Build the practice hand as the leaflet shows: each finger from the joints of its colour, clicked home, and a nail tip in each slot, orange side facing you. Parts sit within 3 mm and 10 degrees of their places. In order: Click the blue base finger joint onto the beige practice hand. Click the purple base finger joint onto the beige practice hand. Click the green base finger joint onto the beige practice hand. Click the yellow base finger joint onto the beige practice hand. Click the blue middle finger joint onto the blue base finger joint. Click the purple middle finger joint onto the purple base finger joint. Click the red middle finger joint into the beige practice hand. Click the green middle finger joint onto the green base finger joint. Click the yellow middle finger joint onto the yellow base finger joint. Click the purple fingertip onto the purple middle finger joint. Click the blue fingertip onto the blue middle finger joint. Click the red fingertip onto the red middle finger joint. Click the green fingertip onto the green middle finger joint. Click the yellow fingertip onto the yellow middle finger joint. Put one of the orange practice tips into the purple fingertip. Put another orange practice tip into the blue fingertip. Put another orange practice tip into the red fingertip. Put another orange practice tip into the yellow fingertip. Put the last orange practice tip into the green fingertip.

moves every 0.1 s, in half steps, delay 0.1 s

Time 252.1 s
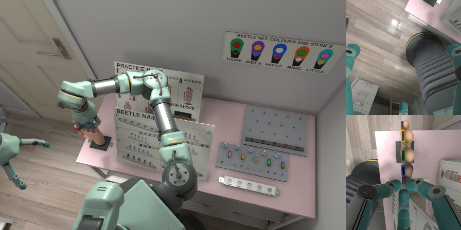C560 R396728372490599503571505570009t500486647i511506647m491506646e467689387 L364688319500600500573500568142t500582647i571459647m429459647e336645256

hold
hold
R502488498
R502468498
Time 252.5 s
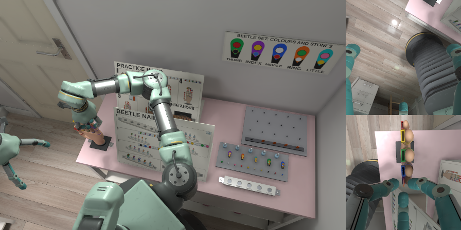C560 R396728372490599503571505570017t500483647i515509647m486508647e467689387 L364688319500600500573500568142t500582647i571459647m429459647e336645256

R508438499
R518404498
R532390501
R551392504500500498500e530432499
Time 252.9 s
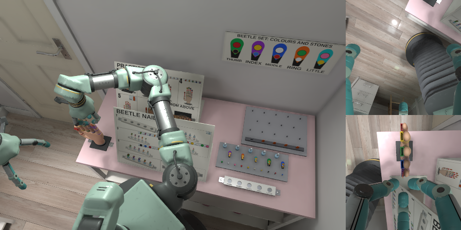C560 R397718372490599503571505570017t500483647i515509647m486508647e467683387 L363688319500600500573500568142t500582647i571459647m429459647e336645256

R569412506
R587434508
R608456513500498498500
R632470514
